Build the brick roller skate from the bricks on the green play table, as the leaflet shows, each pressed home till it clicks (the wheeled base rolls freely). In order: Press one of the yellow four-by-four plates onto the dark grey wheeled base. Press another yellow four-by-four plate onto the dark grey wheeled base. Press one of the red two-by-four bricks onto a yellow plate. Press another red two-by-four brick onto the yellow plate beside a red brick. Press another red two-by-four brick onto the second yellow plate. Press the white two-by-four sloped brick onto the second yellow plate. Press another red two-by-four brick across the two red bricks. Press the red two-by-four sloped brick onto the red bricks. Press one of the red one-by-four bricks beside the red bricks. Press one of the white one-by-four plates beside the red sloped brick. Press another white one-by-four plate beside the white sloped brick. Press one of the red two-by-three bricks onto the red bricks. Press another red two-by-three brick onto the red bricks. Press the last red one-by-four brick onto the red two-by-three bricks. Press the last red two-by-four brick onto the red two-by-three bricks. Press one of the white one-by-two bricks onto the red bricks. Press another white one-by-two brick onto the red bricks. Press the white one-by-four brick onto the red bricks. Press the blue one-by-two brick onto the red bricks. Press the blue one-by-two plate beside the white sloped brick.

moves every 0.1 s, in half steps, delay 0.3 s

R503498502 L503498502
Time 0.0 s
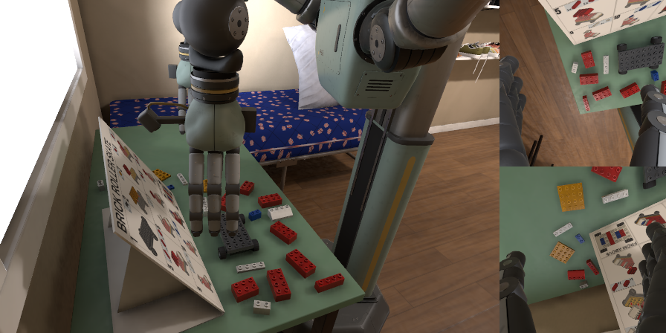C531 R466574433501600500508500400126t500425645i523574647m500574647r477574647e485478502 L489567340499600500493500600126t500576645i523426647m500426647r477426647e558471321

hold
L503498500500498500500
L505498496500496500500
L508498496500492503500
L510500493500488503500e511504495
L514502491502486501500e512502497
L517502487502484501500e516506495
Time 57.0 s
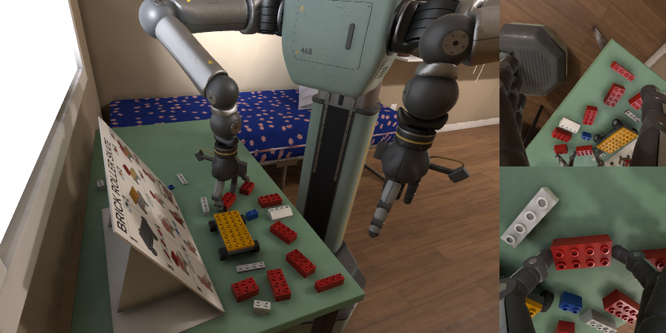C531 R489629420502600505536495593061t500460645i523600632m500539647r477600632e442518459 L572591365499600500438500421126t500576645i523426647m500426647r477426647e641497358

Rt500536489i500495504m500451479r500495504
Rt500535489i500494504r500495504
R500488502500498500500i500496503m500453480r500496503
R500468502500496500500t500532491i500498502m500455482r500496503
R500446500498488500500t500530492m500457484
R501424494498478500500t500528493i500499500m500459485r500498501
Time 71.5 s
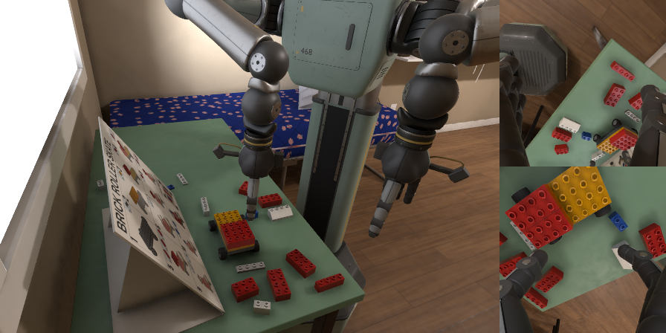C531 R507607390500600504512496599078t500451645i523600631m500547647r477602630e464503438 L572591365500600500438500421126t500576645i523426647m500426647r477426647e641497358

R519500550500536498500e493490509
R519500550500536500500e489494509
R519498550500536500500e487504509
R519500550500536498500e489508509
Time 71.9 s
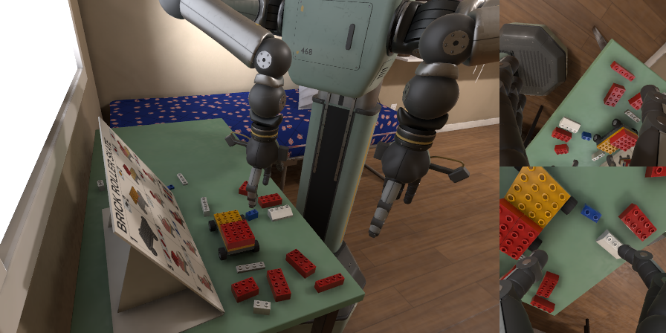C531 R511607401501600504538496592078t500451645i523603629m500547647r477603629e460503441 L572591365500600500438500421126t500576645i523426647m500426647r477426647e641497358

R519500550500536498500e487512509
R519504548500538500500
R517512547500536500500
R514524539500536500500
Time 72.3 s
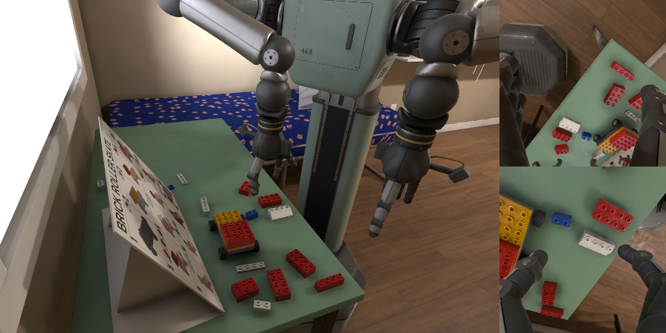C531 R516607412502600503562496578078t500451645i523603629m500547647r477603629e457503443 L572591365499600500438500421126t500576645i523426647m500426647r477426647e641497358

R511534531500536500500
R506542519500534500500
R503546510500530498500
R500532504498518498500
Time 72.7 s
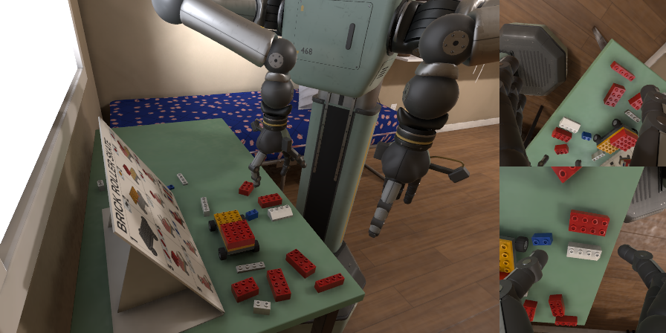C531 R519610421503600503581496558078t500451645i523603629m500547647r477603629e456508444 L572591365499600500438500421126t500576645i523426647m500426647r477426647e641497358

R498512502498506500500
hold
hold
R500520504
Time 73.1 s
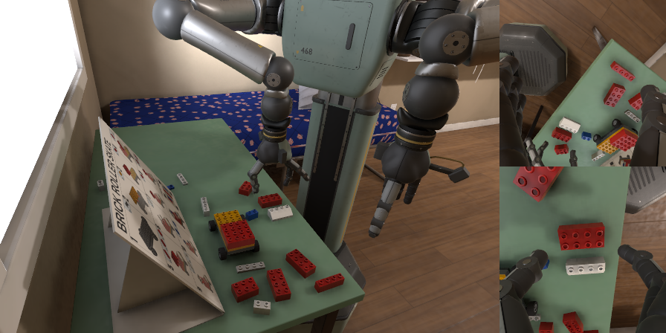C531 R520619423504600502592496540078t500451645i523603629m500547647r477603629e455516444 L572591365500600500438500421126t500576645i523426647m500426647r477426647e641497358

R503542506502500500500
R503548506
R500540504
R500524502
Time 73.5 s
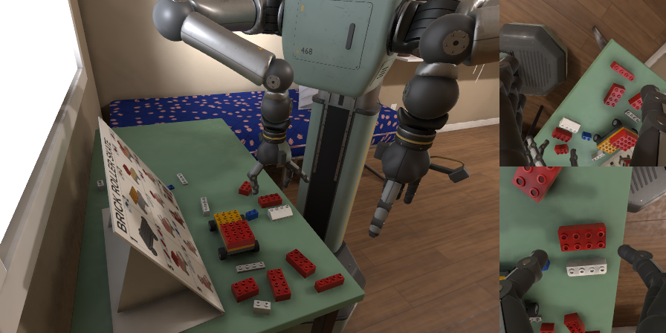C531 R520621423503600502592496539078t500451645i523603629m500547647r477603629e455517444 L572591365499600500438500421126t500576645i523426647m500426647r477426647e641497358

hold
hold
hold
Rt500503500m500497500
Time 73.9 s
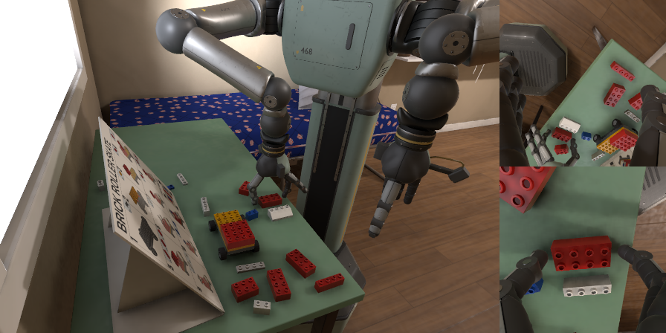C531 R521629424504600503592496539078t500451645i523603629m500547647r477603629e457524444 L572591365500600500438500421126t500576645i523426647m500426647r477426647e641497358

Rt500506500m500493500
Rt500510500m500490500
Rt500510500m500490500
Rt500504500m500495500
Rt500499500m500499500
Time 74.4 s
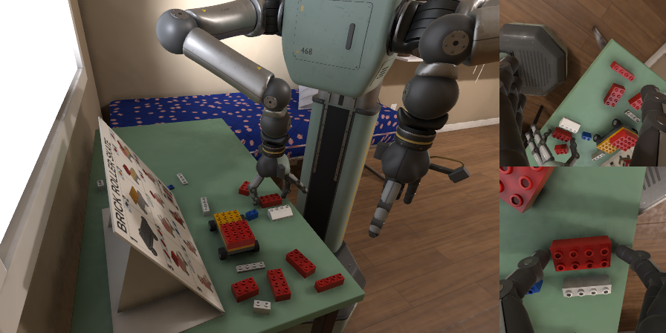C531 R521629424504600502592496539070t500454645i523603629m500543647r477603629e457524444 L572591365499600500438500421126t500576645i523426647m500426647r477426647e641497358

Rt500512498i500497503m500480496r500497503
Rt500526494i500494505m500461487r500494505
Rt500536489i500494505m500451478r500494505
Ri500494505m500453480r500494505
R500488502t500534490i500494505r500494505e498484498
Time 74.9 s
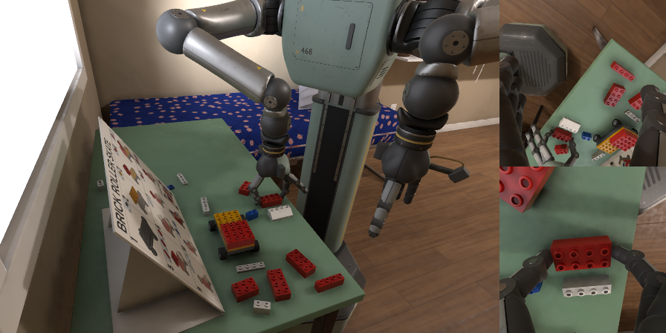C531 R521629424504600502592496539060t500459645i523603629m500536647r477602629e457524444 L572591365499600500438500421126t500576645i523426647m500426647r477426647e641497358

R498468502t500532491i500494505m500456482r500493505
R491448493t500530492i500493505m500458484r500493505
R479434476t500529493i500496503m500459485
R463440456500502500500t500528493m500460486r500495503
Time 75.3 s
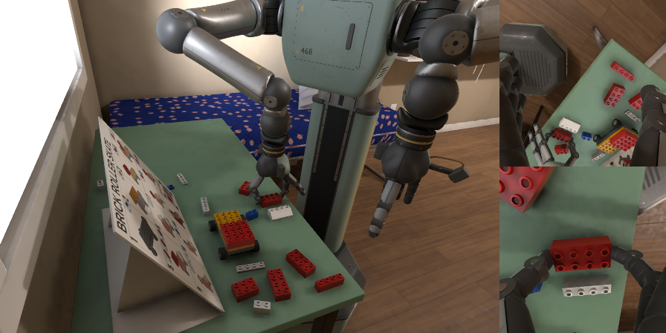C531 R521628424504600502592496539056t500461644i523596635m500535646r477595635e457522443 L572591365500600500438500421126t500576645i523426647m500426647r477426647e641497358

R449460435500504500500i500499501m500461486
R440476424
R435482420500502500500t500527494m500461487r500497502e496480504
R438484424500504500500e504480498
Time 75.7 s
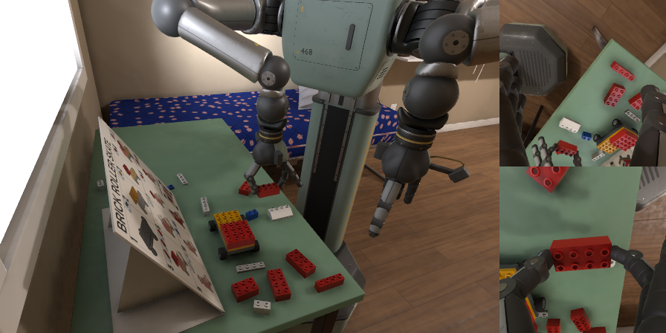C531 R516616418504600502592496539057t500461644i523590639m500535646r477588640e454513445 L572591365499600500438500421126t500576645i523426647m500426647r477426647e641497358

R440484426
R449490437r500500499
R463504454498502500500
R477508472r500500499
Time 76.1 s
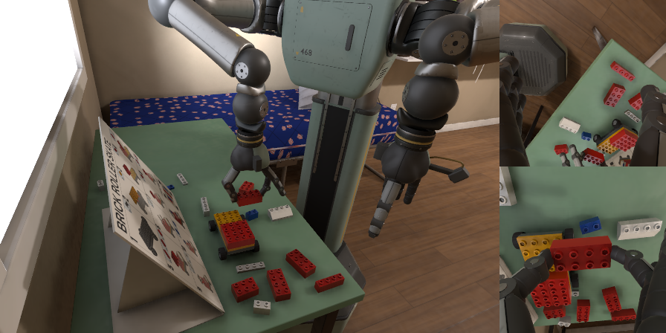C531 R503612401504600503593495536057t500461644i523589640m500535646r477585643e453509446 L572591365500600500438500421126t500576645i523426647m500426647r477426647e641498358

R489504491m500462487r500496502
Rr500494503
hold
hold
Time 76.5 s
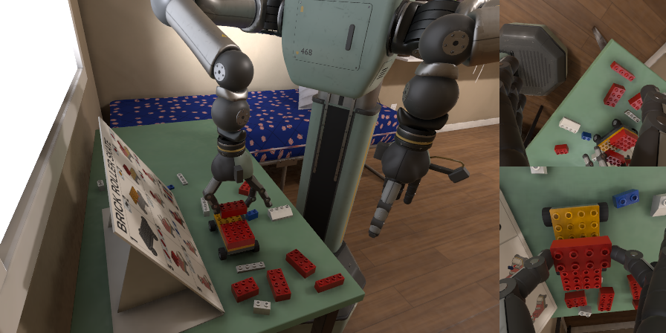C531 R494612389504600502593495536057t500461644i523589640m500535646r477584642e455509445 L572591365500600500438500421126t500576645i523426647m500426647r477426647e641497358

R500508502500500502500
R500518502
R502520502500500502500
R502516502
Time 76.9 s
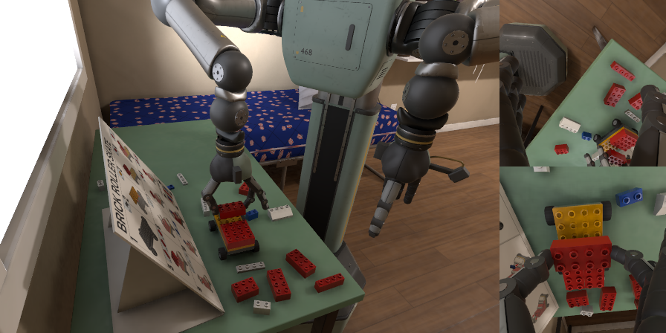C531 R494612389504600502593496536057t500461644i523589640m500535646r477578645e455509445 L572591365499600500438500421126t500576645i523426647m500426647r477426647e641497358

R500516502
R500514500
R500508502
R500502502
